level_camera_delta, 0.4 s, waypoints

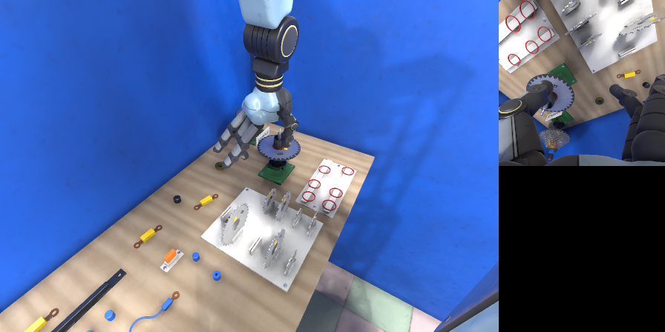R 38 409 547, -1 100 6, -92 2 -39, 100, tips 0 -63 177, 30 121 160, 0 60 178, -30 124 157. Camera 597, -1 66 75, 100 1 0

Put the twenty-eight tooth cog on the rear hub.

R443511371509446496532t500483500i500504496m500516500r500499500
